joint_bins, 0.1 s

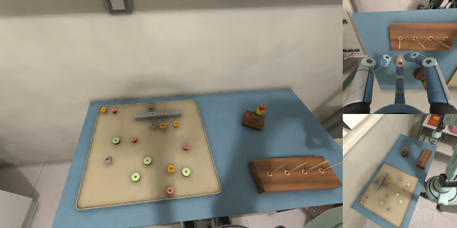R joints 65 15 102 10 60 -127, 195 -414 1017, 0 0 -100, 55 84 0, 25, tips 0 -20 146, 18 10 146, -18 10 146. Torso joints 228. Base. Camera 50 201 1469, 61 -7 -79, -11 -99 0

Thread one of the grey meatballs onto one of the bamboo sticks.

129 129 130 128 125 126 17 128 128 128 128 128 128 128 128 128 128 128 128 128
